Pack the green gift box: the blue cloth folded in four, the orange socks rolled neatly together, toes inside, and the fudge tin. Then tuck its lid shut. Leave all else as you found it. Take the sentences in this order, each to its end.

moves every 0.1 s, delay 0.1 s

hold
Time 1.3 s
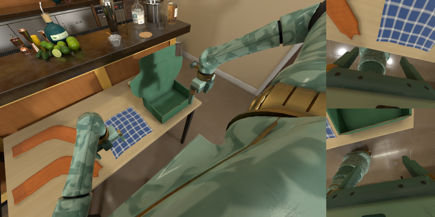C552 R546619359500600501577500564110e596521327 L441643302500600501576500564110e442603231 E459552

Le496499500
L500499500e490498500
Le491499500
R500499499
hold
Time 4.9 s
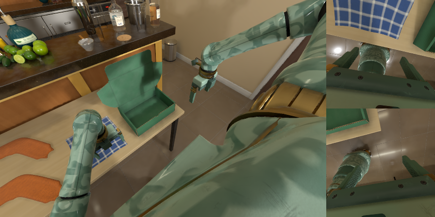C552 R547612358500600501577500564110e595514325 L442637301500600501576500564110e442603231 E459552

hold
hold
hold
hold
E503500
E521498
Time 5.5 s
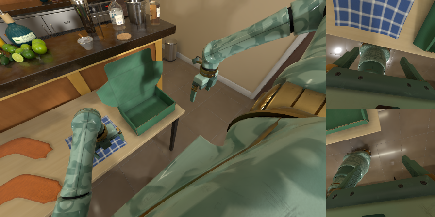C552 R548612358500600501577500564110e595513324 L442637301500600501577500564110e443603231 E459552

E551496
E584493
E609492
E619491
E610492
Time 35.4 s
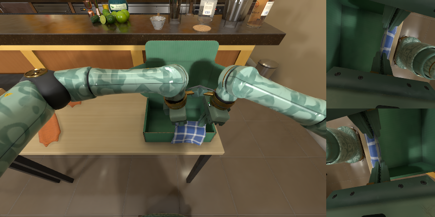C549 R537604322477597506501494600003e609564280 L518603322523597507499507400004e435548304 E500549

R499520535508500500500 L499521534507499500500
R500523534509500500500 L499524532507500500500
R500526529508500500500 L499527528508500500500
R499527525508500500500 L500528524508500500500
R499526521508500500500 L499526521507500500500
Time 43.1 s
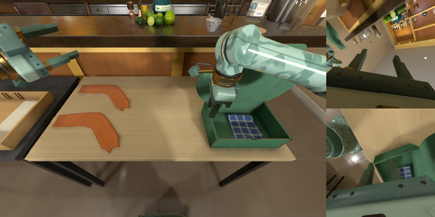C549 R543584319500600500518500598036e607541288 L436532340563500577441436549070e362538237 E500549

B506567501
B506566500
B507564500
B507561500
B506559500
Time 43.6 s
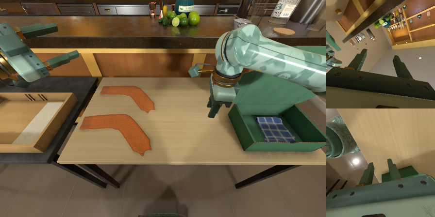C549 R543584319500600500518500598036e607541288 L436532340563500577441436549070e362538237 E500549

B505556500
B505553500
B505548500
B505544500
B504540501
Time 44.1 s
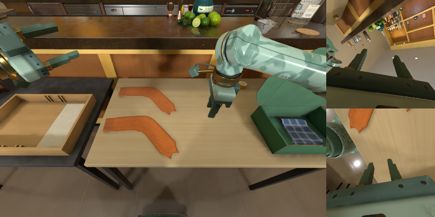C549 R542584319500600500518500598036e609541287 L436532340563500577441436549070e364538236 E500549

B503535501
B503529500
B502523500
B502517500
B501512500
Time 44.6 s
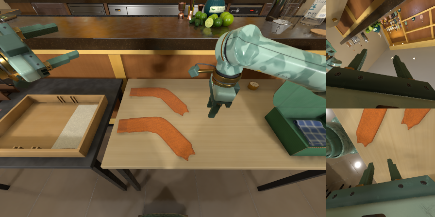C549 R543584319500600500518500598036e607541288 L436532340563500577441436549070e362538237 E500549

hold
hold
hold
hold
hold
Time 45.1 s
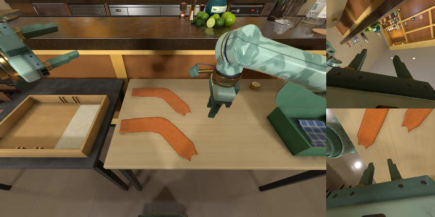C549 R543584319500600500518500598036e607541288 L436532340563500577441436549070e362538237 E500549

hold
hold
R495510517500491500500
R489519534500483500500
R486524541500480500500
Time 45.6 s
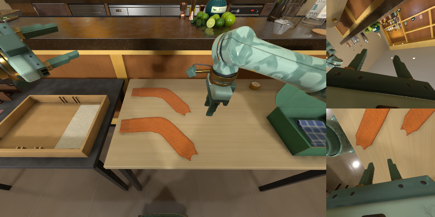C549 R540590328500600499502501600036e602545291 L436532340563500577441436549070e362538237 E500549

R486524542501479500500
R487524542501479500500
R487523542501479501500
R487523542502479501500
R487524543502479500500
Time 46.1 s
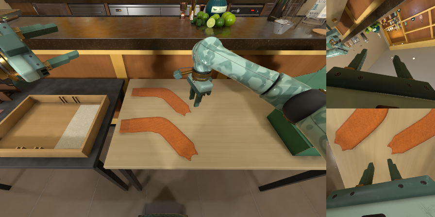C549 R534601348499600499468501595036e584557297 L436532340563500577441436549070e362538237 E500549

R486524543502479500500
R487522539502480500500
R492514524502487500500
hold
hold
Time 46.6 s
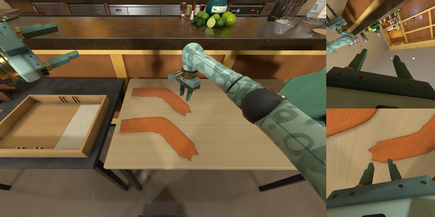C549 R529610363500600499444501583036e564559300 L436532340563500577441436549070e362538237 E500549

hold
hold
hold
hold
R499499500
hold
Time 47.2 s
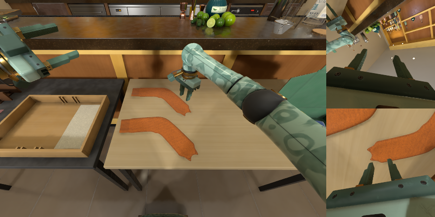C549 R529610363500600500444500583036e565559300 L436532340563500577441436549070e362538237 E500549

hold
hold
R501521498
R502542498
R502546498
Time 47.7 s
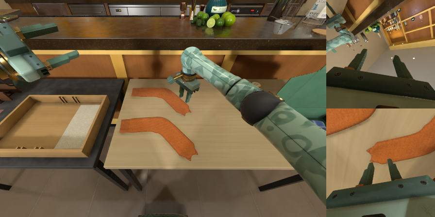C549 R529619363500600500444500583036e563563299 L436532340563500577441436549070e362538237 E500549

R501536499
R501527500
R501520500501499500500
R501511500
hold
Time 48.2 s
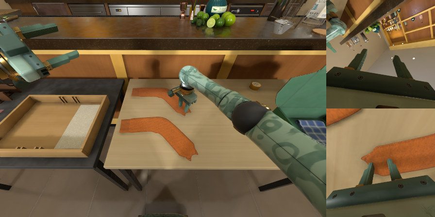C549 R529632363500600500443500582036e560567298 L436532340563500577441436548070e362538237 E500549

hold
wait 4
R500503500500500500490
R500503500500500500490
R500503499500501500490
R501503499500501500490
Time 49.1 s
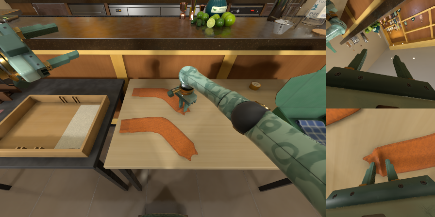C549 R529632363500600500443500582021e560567298 L436532340563500577441436549070e362538237 E500549

R501503499500500500490
R501503499500500500492
R501503500499500500494
hold
R501503499500500500500
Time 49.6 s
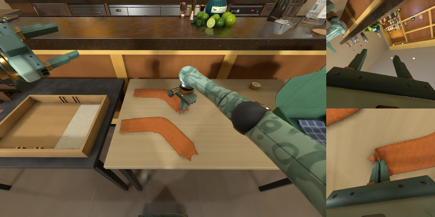C549 R529632363500600500443500582003e559567298 L436532340563500577441436548070e362538237 E500549

hold
hold
hold
hold
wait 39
R496482497
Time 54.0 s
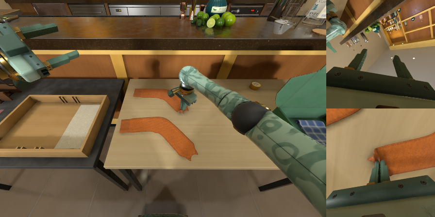C549 R529632363500600500443499582003e560567298 L436532340563500577441436549070e362538237 E500549

R490461493
R482451488
R474457483499499500500
R468461480
R464464478
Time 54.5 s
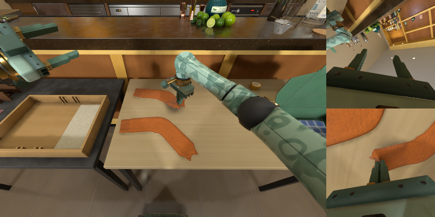C549 R516610356499600500443499582003e563563299 L436532340563500577441436549070e362538237 E500549

R463467477
R463467477500499500500
R463467477
R463467478
R462467478499499500500
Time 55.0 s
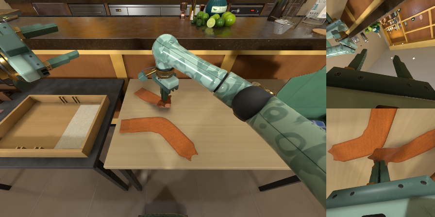C549 R498594345499600501442499581003e555554301 L436532340563500577441436549070e362538237 E500549

R463468477
R464469476
R467473475
R481492472500499500500
R499514469
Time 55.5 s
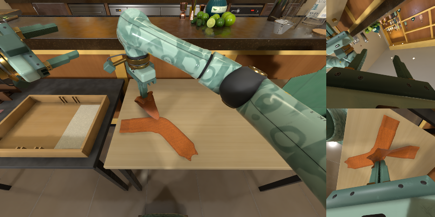C549 R481581333500600501441499581003e545544302 L436532340563500577441436548070e362538237 E500549

R517531474499499500500
R527539482
R531542485
R533541486
R535539486499499500500e536534489
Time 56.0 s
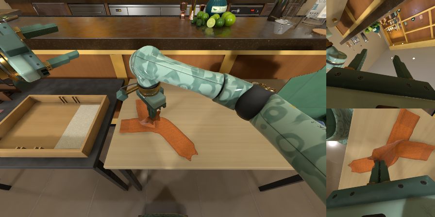C549 R494600322500600501440499580003e562559300 L436532340563500577441436549070e362538237 E500549

R537538486e537534486
R539535487e538529484
R540531487500499500500e538524482
R539527486e537521480
R534522485e532517480
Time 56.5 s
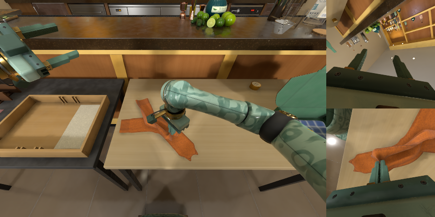C549 R514618315499600501439499579003e582574291 L436532340563500577441436549070e362538237 E500549

R526517485
R519513485
R513511487
R509512489
R504515495499499499500
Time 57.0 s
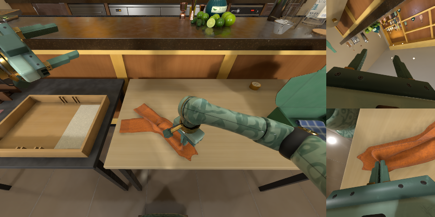C549 R524626308499600500439499579003e592579283 L436532340563500577441436549070e362538237 E500549

R499516501500499499540
R498510502500500500540
R499503501500500500538
hold
hold
